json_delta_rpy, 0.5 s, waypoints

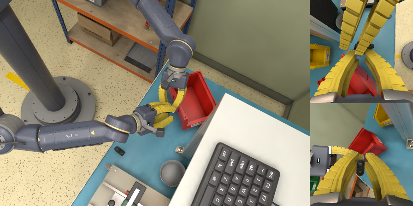R 806 -63 169, 55 72 -42, 14 -57 -81, 18. L 793 -37 141, 15 -57 -81, -99 -4 -15, 16. Camera 832 -434 1012, -10 41 -91, 91 40 8

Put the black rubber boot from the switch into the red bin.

{"right": {"position": {"x": -0.7, "y": -22.0, "z": 15.1}, "rotation": {"roll": 0.1, "pitch": -0.1, "yaw": -0.1}, "grip": 0.00}, "left": {"position": {"x": 0.1, "y": 1.0, "z": -1.0}, "rotation": {"roll": 0.5, "pitch": 0.0, "yaw": 0.0}, "grip": 0.00}}
